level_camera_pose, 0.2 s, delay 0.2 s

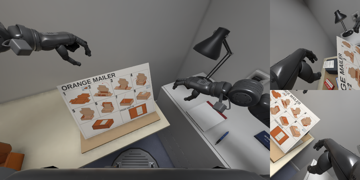R 238 392 308, -22 94 26, -60 -34 72, 64, tips 15 7 124, 23 86 125, 6 87 126, -10 41 66, -21 39 60. L -222 222 362, 23 93 29, -57 37 -74, 42, tips 15 -18 124, 24 -75 125, 6 -75 125, -10 -41 66, -21 -39 60. Base. Camera 1445, 0 77 64, 100 0 0
R560598327478594526440466572064t500500500i500500500m500500500r500500500l500500500 L445556341523593529443537426042t500500500i500500500m500500500r500500500l500500500 B500500500

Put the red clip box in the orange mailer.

R559598327478594526440466572065r500500499 L444556340523593529443537427042t499500500i499499500 B507492496
